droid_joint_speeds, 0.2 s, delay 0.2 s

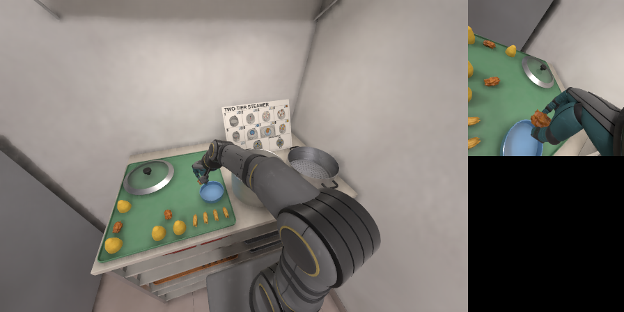R joints -8 -4 5 116 24 35 -37, 448 145 148, 0 1 -100, 82 57 1, 15, tips 13 20 105, 13 57 105, 6 37 56. Torso joints 436. Base. Camera 21 136 617, 73 -21 -65, -27 -96 0

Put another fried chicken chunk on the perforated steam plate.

[0.30, -0.13, -0.14, -0.08, -0.35, 0.11, 0.54, 0.99, 0.000, 0.000, 0.000, 0.000, 0.000, 0.000, 0.000, 0.000, 0.000, 0.000, 0.000, 0.000, 0.00]
